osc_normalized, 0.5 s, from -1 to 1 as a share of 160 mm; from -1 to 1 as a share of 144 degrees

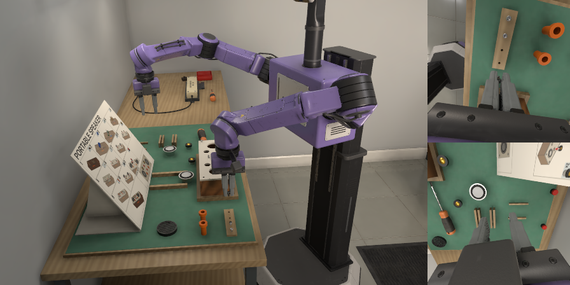R 598 -258 203, 0 0 -100, 99 -17 0, 36. L 489 225 95, 1 0 -100, 94 -34 0, 8. Base. Camera 872 1084 732, -33 -83 -45, -92 39 -4

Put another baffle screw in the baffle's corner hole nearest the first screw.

[0.000, 0.000, 0.000, 0.000, 0.000, 0.000, 0.22, -0.300, -0.754, 0.193, 0.000, 0.000, 0.000, 0.87, 0.000, 0.000, 0.000]
